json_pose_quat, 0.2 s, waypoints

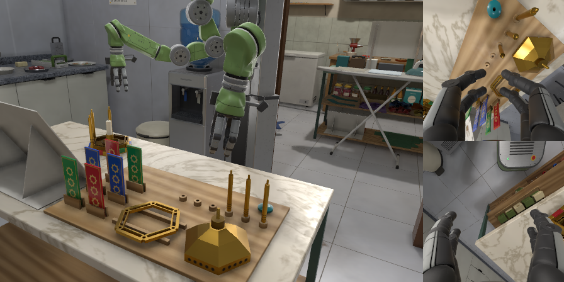R 451 -283 1001, 0 0 -100, 0 100 0, 126, tips 18 -74 147, 18 74 147, -18 74 147, -18 -74 147. L 368 622 1017, 16 -8 -98, 40 92 -1, 26, tips 19 21 146, 18 -21 147, -18 -20 146, -18 20 146. Base. Camera 716 1288 1315, -41 -84 -35, -90 43 3
{"right": {"position": [0.451, -0.283, 1.001], "rotation": [0.001, 0.000, -1.000, 0.000], "gripper": 0.126, "thumb": [0.018, -0.074, 0.147], "index": [0.018, 0.074, 0.147], "middle": [-0.018, 0.074, 0.147], "ring": [-0.018, -0.074, 0.147]}, "left": {"position": [0.368, 0.622, 1.017], "rotation": [0.086, 0.202, 0.975, -0.022], "gripper": 0.026, "thumb": [0.019, 0.021, 0.146], "index": [0.018, -0.021, 0.147], "middle": [-0.018, -0.020, 0.146], "ring": [-0.018, 0.020, 0.146]}, "base": [0.000, 0.000, 0.000]}

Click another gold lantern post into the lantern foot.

{"left": {"position": [0.362, 0.645, 0.999], "rotation": [0.085, 0.204, 0.975, -0.019], "index": [0.018, -0.021, 0.146], "ring": [-0.018, 0.021, 0.146]}}
